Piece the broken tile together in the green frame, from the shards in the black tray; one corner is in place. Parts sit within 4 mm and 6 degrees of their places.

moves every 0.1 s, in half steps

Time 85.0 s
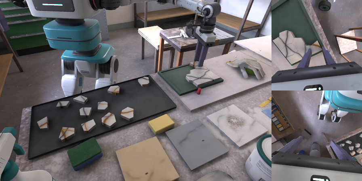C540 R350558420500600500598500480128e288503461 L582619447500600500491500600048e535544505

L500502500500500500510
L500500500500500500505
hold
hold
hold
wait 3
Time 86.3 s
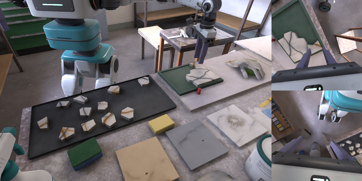C540 R350558420500600500598500480128e288503461 L581613446500600500492500600053e535543505

L435484445500510500513
L416492428499514502500e510498485
L405498418499516502509e515502474
L402500416500516500500e520506463
L400500415500516500500e525500447
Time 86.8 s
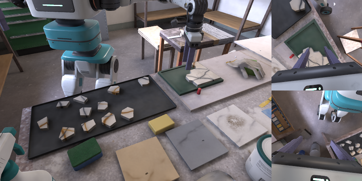C540 R350558420500600500598500480128e288503461 L558610427501600500505500600067e538542499

L400500415499514502500e527498437
L400500415499514502500e527500427
L401500418499516502500e525500411
L402500416499516502500e522494404
L400500415499516502500e516494396
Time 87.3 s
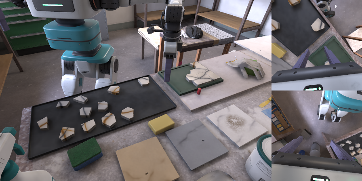C540 R350558420500600500598500480128e288504461 L531611404501600500519500598067e545541477

L400498415499516502500e507496387
L401500418499516502500
L402500416499516502500
L400500415499516502500
L400502415499516502500
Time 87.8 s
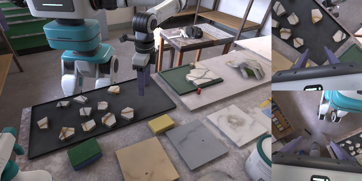C540 R350558420500600500598500480128e288503461 L503610381500600500534500594067e543539444

L401508418500516500500
L403512419500516500500e445496387
L411518424497514501500e442498402
L422524434497512501500e445502420
L440526449497510501500e452504442
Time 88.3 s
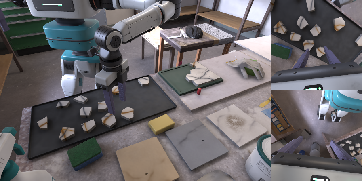C540 R349558420500600500598500480128e288503461 L478615360500600501546499589067e528539415

L458522462497508501500
L477516477
L489508491
L498504496
hold
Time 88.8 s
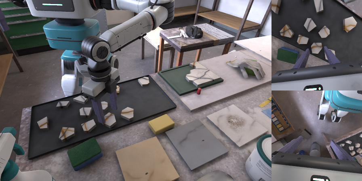C540 R350558420500600500598500480128e288503461 L471618354500600500549500587067e522540409

hold
hold
hold
L499508502502500501500
L499518502
L499524502
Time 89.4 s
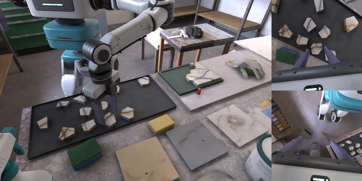C540 R350558420500600500598500480128e288503461 L471620354500600500549500587067e522541409

L502524501
L500516500
L500510500
hold
hold
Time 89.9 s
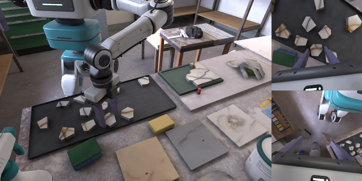C540 R350558420500600500598500480128e288503461 L471624355500600500549500587067e522542409

L501500498500500500483
hold
hold
hold
hold
hold
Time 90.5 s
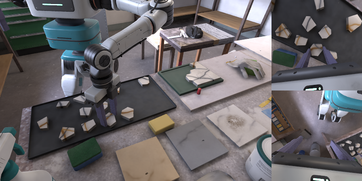C540 R350558420500600500598500480128e288503461 L471624354500600500549500587054e522542409

L499478502
L501458503
L506448506500496500500
L516450515500486500500
L540460534500468500500
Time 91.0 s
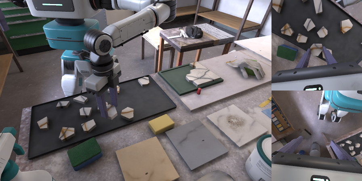C540 R349558420500600500598500480128e288503461 L474613357500600500542501591054e524539411

L565474555500450500500
L581488573502434501500
L592496582502426501500
L597500586500422500500
L597500586500420500500
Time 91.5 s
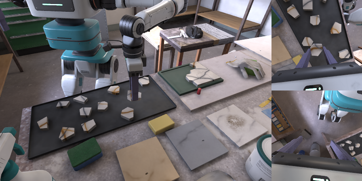C540 R350558420500600500598500480128e288503461 L495611375499600499485501599054e541539436

L596500587503422499500
L596500587503422499500e521508624
Re500504500 L597500586502422501500e511514625
L597500586502422501500e499514621
L597500586501422498500
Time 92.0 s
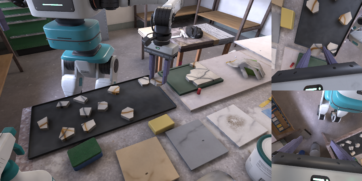C540 R350558420500600500598500480128e288503461 L525611401499600499417500556054e546541471

L599500587501422498500
L599500587501422498500
L597500586503422499500e473504585
L595504584503422499500e470510574
L595506582500424500500e471504562
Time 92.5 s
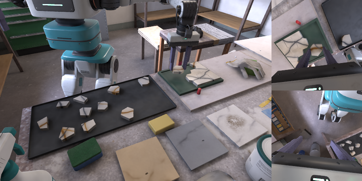C540 R349558420500600500598500480128e288503461 L549611422499600500400499492054e539543497

L586508576501430498500e474504550
L576510567501438498500
L560512551501454498500
L542512538501468498500
L524506521501480498500
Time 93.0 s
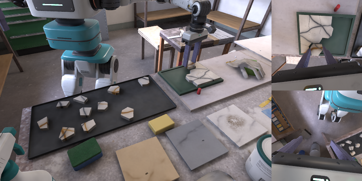C540 R350558420500600500598500480128e288503461 L568615439500600500419500441054e534543506

L511502509
L503502502500498500500
hold
hold
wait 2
L498502499
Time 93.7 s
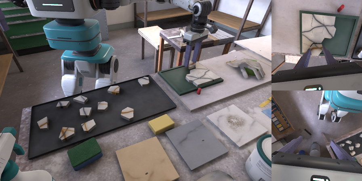C540 R350558420500600500598500480128e288503461 L569615440500600500420500440054e534543507

L499504497
L501506498
L500510500
L500510500
L503508499
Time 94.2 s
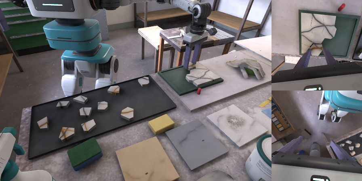C540 R350558420500600500598500480128e288503461 L569617440500600500420500440054e534544506

L504508501
L503508499
L503506499500500500510
L500502500500500500506
hold
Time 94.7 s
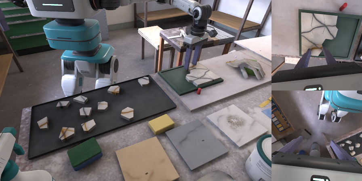C540 R350558420500600500598500480128e288503461 L570619439500600500420500440054e534544506

hold
hold
hold
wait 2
L500486500e499502502
L500474500e499500502
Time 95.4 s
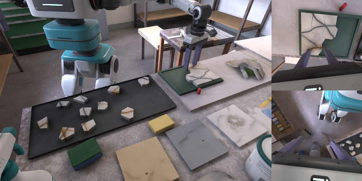C540 R350558420500600500598500480128e288503461 L570618440500600500420500440060e534544506

L492468494e500498500
L479470488e501494498
L451476470500502500500e504494493
L419484452500506500500e508496488
L395492438500508500500e515500474
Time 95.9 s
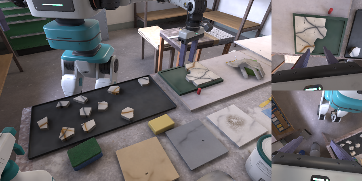C540 R350558420500600500598500480128e288503461 L559611433500600499419500442060e535543505

L382498432500508500500e522498459
L376502430500508500500e528496447
L375500427501508503500e534500424
L374500426501510503500e535500403
L374500426499510502500e531498388
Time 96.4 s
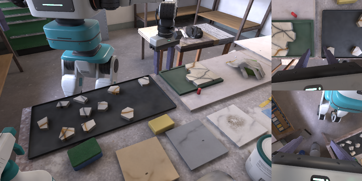C540 R349558420500600500598500480128e288503461 L529610416501600500415501447060e543542487

L375500427499508502500
L377500426499508502500
L375502427499508502500
L375500427499508502500
L375500427501508503500
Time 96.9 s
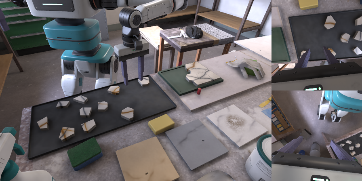C540 R350558420500600500598500480128e288503461 L491611395501600500411501455060e544539447

L375502427501508503500
L375508427499508502500
L377512428497508501500
Re502500501 L388518433499508502500e415498396
L403524440498508503500e421500419
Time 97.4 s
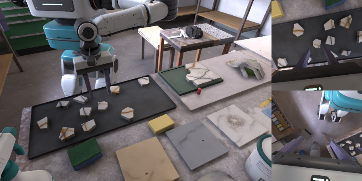C540 R349558420500600500598500480128e288503461 L458613376501600501407501462060e524538410

L425524453496506502500
L447522467497504501500
L471516478499502502500
L488510490
hold
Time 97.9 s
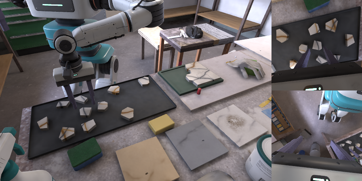C540 R350558420500600500598500480128e288503461 L445619368500600501406500465060e512540401

hold
L501500498
hold
hold
L500500500
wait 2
L500510500
L498518499
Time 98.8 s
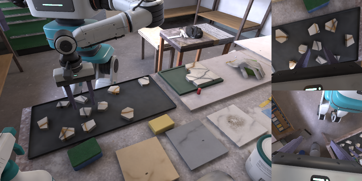C540 R350558420500600500598500480128e288503461 L445619368500600500406500465060e512540401

L498522499
L499522502
L501518503
L500510500
hold
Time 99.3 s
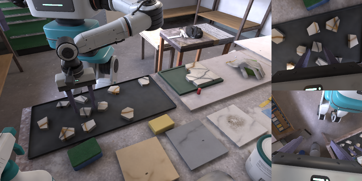C540 R350558420500600500598500480128e288503461 L445624368500600500406500465060e511543400

L500502500
L500500500500500500483
L500500500
hold
hold
hold
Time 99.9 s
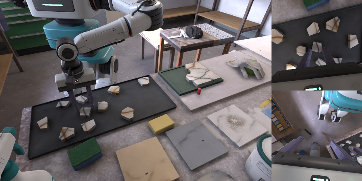C540 R350558420500600500598500480128e288503461 L445624368500600500406500465048e511543400

hold
L500500500500500500495
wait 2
L500480500
L502458501
L508448503498502499500
L523450508500506500500
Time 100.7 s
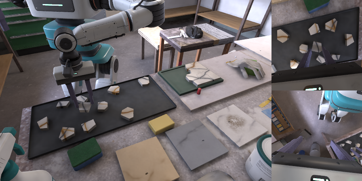C540 R350558420500600500598500480128e288503461 L445617368500600500406500466048e513540401

L555460515500516500500
L588474527500524500500
L613488536501530498500
L627496541501534498500
L631500541501536498500
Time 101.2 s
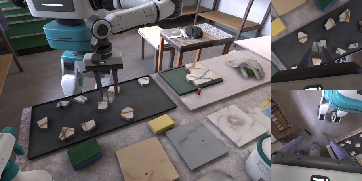C540 R350558420500600500598500480128e288503461 L474611377500600499400500492048e532538420

L633500542501536498500
L634500541501536498500
L634500541501538498500
L634500541501538498500
L633500542501536498500e515508604
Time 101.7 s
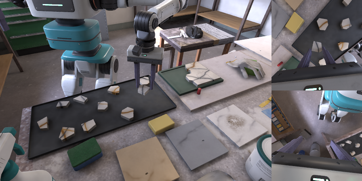C540 R350558420500600500598500480128e288503461 L507611387500600499403500523048e545540452

Re500504500 L633500542501536498500e508512594
L633500542501538498500e501510582
L634502541501538498500e498504568
L629508540501536498500e496504550
L618510535499534497500e495506540
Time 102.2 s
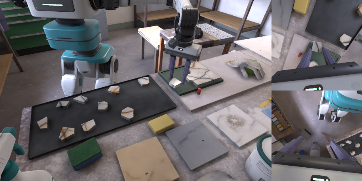C540 R350558420500600500598500480128e288503461 L546612399499600500418499557048e546542473

L604510531499530497500
L582512525501524498500
L558510517501516498500
L533506508499510497500
L515504503
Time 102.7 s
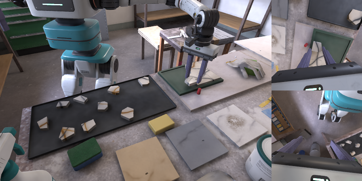C540 R350558420500600500598500480128e288503461 L563615404500600500428500569048e545542477

hold
hold
L500500500
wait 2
L500502500
L500506500
L499510502
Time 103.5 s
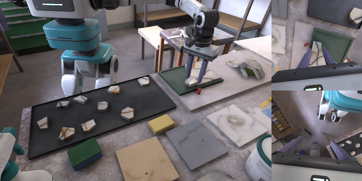C540 R350558420500600500598500480128e288503461 L564615404501600500428501570048e545542477

L499510502
L502510501
L504508501
L504508501
L503506502
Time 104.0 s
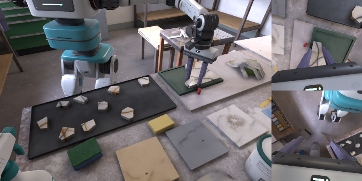C540 R350558420500600500598500480128e288503461 L564618404501600500428501570048e545542477

L502504501
hold
L502502501502500501510
L502502501502500501505
L500500500500500500500
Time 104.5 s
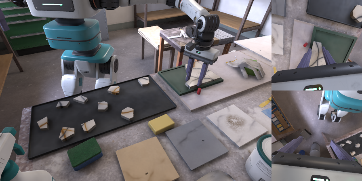C540 R349558420500600500598500480128e288503461 L565619404500600500428500570048e545542476

hold
hold
hold
hold
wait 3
L500486500
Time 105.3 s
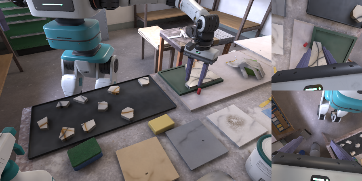C540 R350558420500600500598500480128e288503461 L565619404500600500428500570053e545542477

L498474499
L492468497500496500500e500506500
L482470491500486500506
L457476474500468500500
L428484457500450500511
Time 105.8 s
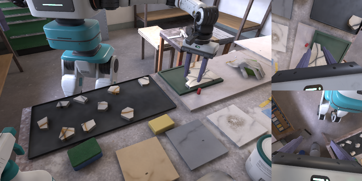C540 R350558420500600500598500480128e288503461 L560612402500600500420500560054e545542476

L407492445500434500500
L394498439500426500500
L390500434499422502500
L390500434499420502500
L390502437499420502500
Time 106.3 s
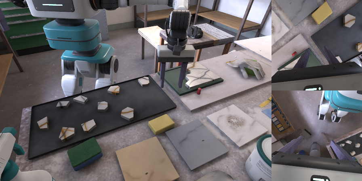C540 R350558420500600500598500480128e288503461 L532611385501600500400501497064e546540459

L390502437499420502500
L389506436499422502500
L393512437499422502500
Re500500500 L403520443499428502500e467496411
L413526450499438502500e465494422
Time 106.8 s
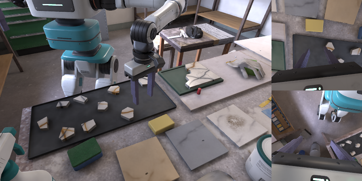C540 R350558420500600500598500480128e288503461 L505613370500600500423500436064e539539434

L433524460499452502500
L453522474500464500500
L474516485500478500500
L488508492
L498504496497498501500
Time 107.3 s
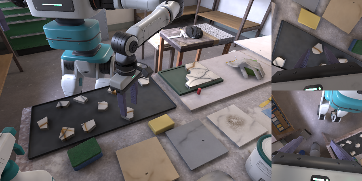C540 R349558420500600500598500480128e288503461 L491618362500600501450501414064e533539423

hold
hold
hold
hold
L500510500
L500518500
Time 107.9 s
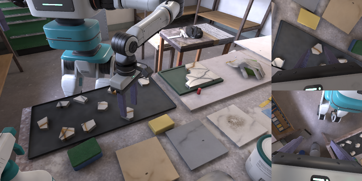C540 R350558420500600500598500480128e288503461 L491619362500600499450499413064e534540423

L500522500
L500522500
L500516500
L500510500
hold
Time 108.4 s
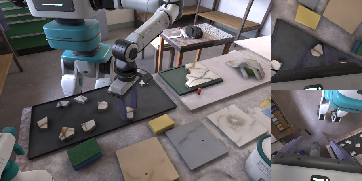C540 R350558420500600500598500480128e288503461 L491624362500600499450500413064e533541422

hold
L500500500500500500484
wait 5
L500500500500500500495
hold
hold
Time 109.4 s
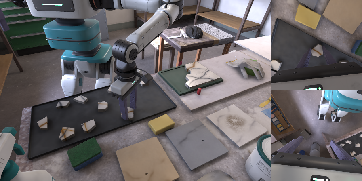C540 R350558420500600500598500480128e288503461 L491624362500600499450500413052e533541422

L500478500
L502458501
L507448507500506500500
L517450518500518500500
L541460539502540501500
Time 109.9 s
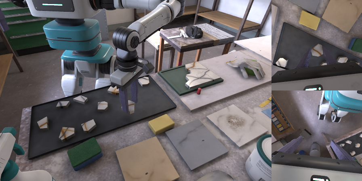C540 R349558420500600500598500480128e288503461 L493614364500600499445499417052e535539426

L566474563502564501500
L586488583500582500500
L596496594501594498500
L598500598501598498500e525510629
L597500596501598498500e513512629
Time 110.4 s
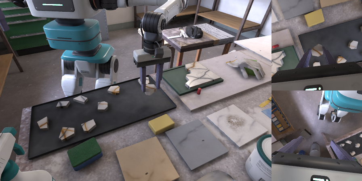C540 R350558420500600500598500480128e288503461 L516611386500600499402500479052e546540455

L594500593501596498500e502514621
L594502591503592499500e493510613
L594504591503592499500e485506603
L592504589501592498500e478502598
L588506585501588498500e475504584
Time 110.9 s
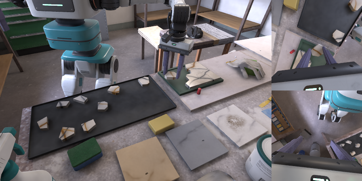C540 R350558420500600500598500480128e288504461 L541612411500600499421500562052e543543487

L583510581501582498500
L570512568501570498500
L552510551501554498500
L534508532501536498500e492500516
L519506518501520498500e496506507
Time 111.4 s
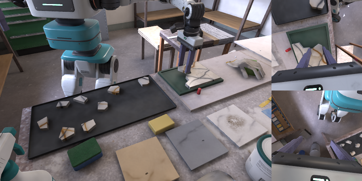C540 R350558420500600500598500480128e288503461 L558614427500600499465501594052e538542500

L507502507
L501502503500502500500
hold
hold
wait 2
L501502498
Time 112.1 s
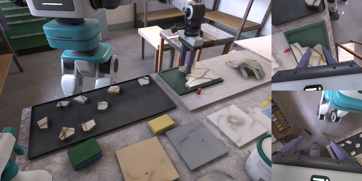C540 R350558420500600500598500480128e287503461 L559615428500600499471500596052e537543500

L501506498
L500508500
L500508500
L500508500
L503508499
